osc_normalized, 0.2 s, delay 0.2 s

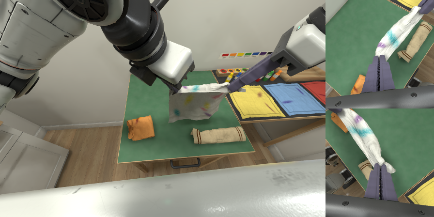R 361 -241 1100, 25 24 -94, 69 -72 0, 3. L 374 -65 1100, 36 -38 -85, -73 -68 0, 3. Base. Head -6 54. Camera 142 -7 1321, 58 -6 -81, -10 -100 0

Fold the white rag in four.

[0.000, 0.000, 0.000, 0.000, 0.000, 0.000, 0.93, 0.000, 0.000, 0.000, 0.000, 0.000, 0.000, 0.93, 0.000, 0.000, 0.000, 0.000, 0.000]
